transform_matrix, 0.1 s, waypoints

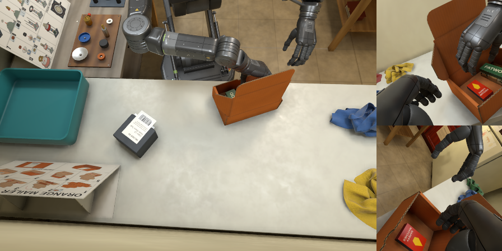R 571 91 875, 26 5 -96, -7 100 3, 56, tips 15 12 125, 21 82 125, 4 83 126, -13 83 121, -27 85 109. L 493 247 899, 13 -30 -94, -97 13 -18, 66, tips 15 -6 124, 21 -87 125, 4 -87 125, -12 -88 122, -28 -90 109. Base. Camera 1016 -222 1709, -38 4 -93, 21 98 -4
right matrix: -0.963 -0.069 0.259 0.571 -0.057 0.997 0.051 0.091 -0.262 0.035 -0.964 0.875; gripper: 0.056; thumb: 0.015 0.012 0.125; index: 0.021 0.082 0.125; middle: 0.004 0.083 0.126; ring: -0.013 0.083 0.121; little: -0.027 0.085 0.109
left matrix: -0.179 -0.975 0.133 0.493 -0.945 0.133 -0.300 0.247 0.274 -0.180 -0.945 0.899; gripper: 0.066; thumb: 0.015 -0.006 0.124; index: 0.021 -0.087 0.125; middle: 0.004 -0.087 0.125; ring: -0.012 -0.088 0.122; little: -0.028 -0.090 0.109
base: 0.000 0.000 0.000

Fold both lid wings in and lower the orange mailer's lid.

right matrix: -0.968 -0.056 0.246 0.571 -0.046 0.998 0.047 0.088 -0.248 0.035 -0.968 0.877; gripper: 0.055; thumb: 0.015 0.014 0.125; index: 0.021 0.080 0.125; middle: 0.004 0.080 0.126; ring: -0.013 0.081 0.121; little: -0.027 0.082 0.109
left matrix: -0.177 -0.976 0.131 0.496 -0.945 0.131 -0.301 0.248 0.277 -0.177 -0.945 0.899; gripper: 0.064; thumb: 0.015 -0.009 0.124; index: 0.021 -0.084 0.125; middle: 0.004 -0.084 0.125; ring: -0.012 -0.086 0.122; little: -0.028 -0.087 0.109
